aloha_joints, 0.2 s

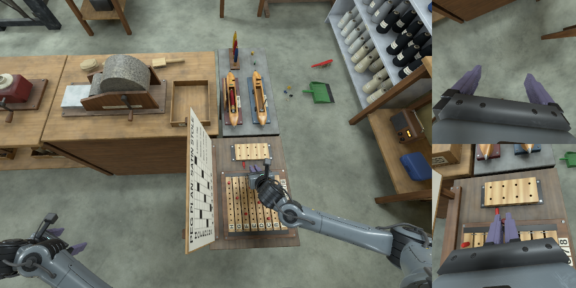R joints 0 44 -60 109 29 -52 -133, 393 -216 67, 64 -4 -76, -6 -100 0, 10. L joints -5 -5 46 110 30 -103 66, 267 504 124, 10 -5 -99, -63 -78 -3, 94. Torso joints 592. Base. Head -12 68. Camera 216 -12 888, 37 -8 -93, -21 -98 0
[-0.089, -0.095, 0.801, 1.927, 0.516, -1.790, 1.153, 1.00, -0.007, 0.776, -1.041, 1.900, 0.514, -0.902, -2.320, 0.11, 0.592, 0.000, 0.000, 0.000, -0.208, 1.187]

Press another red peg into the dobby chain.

[-0.090, -0.095, 0.800, 1.928, 0.516, -1.789, 1.154, 1.00, -0.089, 0.860, -1.083, 1.967, 0.644, -0.863, -2.341, 0.00, 0.592, 0.000, 0.000, 0.000, -0.207, 1.187]
